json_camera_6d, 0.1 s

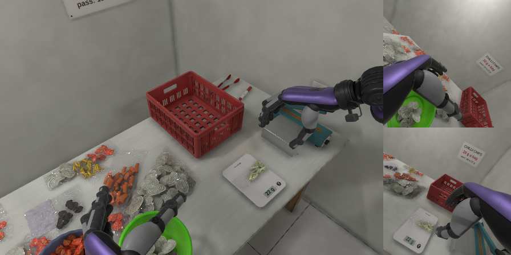R 325 16 945, -23 71 67, -69 -60 40, 105, tips 26 17 218, 37 148 219, 7 148 219, -22 149 213, -48 152 191. L -129 177 632, 19 -47 86, 98 -1 -22, 168, tips 26 19 216, 37 -182 218, 7 -183 219, -22 -184 213, -49 -181 180. Camera 937, -4 -70 -71
{"right": {"position": [0.325, 0.016, 0.945], "rotation": [-0.690, 0.364, -0.626, -0.686, -0.604, 0.405], "gripper": 0.105, "thumb": [0.026, 0.017, 0.218], "index": [0.037, 0.148, 0.219], "middle": [0.007, 0.148, 0.219], "ring": [-0.022, 0.149, 0.213], "little": [-0.048, 0.152, 0.191]}, "left": {"position": [-0.129, 0.177, 0.632], "rotation": [-0.108, -0.882, -0.459, 0.976, -0.007, -0.217], "gripper": 0.168, "thumb": [0.026, 0.019, 0.216], "index": [0.037, -0.182, 0.218], "middle": [0.007, -0.183, 0.219], "ring": [-0.022, -0.184, 0.213], "little": [-0.049, -0.181, 0.180]}}

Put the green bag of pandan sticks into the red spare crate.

{"right": {"position": [0.315, 0.037, 0.966], "rotation": [-0.685, 0.347, -0.641, -0.674, -0.636, 0.376], "gripper": 0.105, "thumb": [0.026, 0.016, 0.218], "index": [0.037, 0.148, 0.219], "middle": [0.007, 0.148, 0.219], "ring": [-0.022, 0.148, 0.213], "little": [-0.048, 0.152, 0.191]}, "left": {"position": [-0.129, 0.177, 0.631], "rotation": [-0.107, -0.881, -0.461, 0.976, -0.006, -0.216], "gripper": 0.168, "thumb": [0.026, 0.018, 0.216], "index": [0.037, -0.182, 0.218], "middle": [0.007, -0.183, 0.219], "ring": [-0.022, -0.184, 0.213], "little": [-0.049, -0.181, 0.180]}}
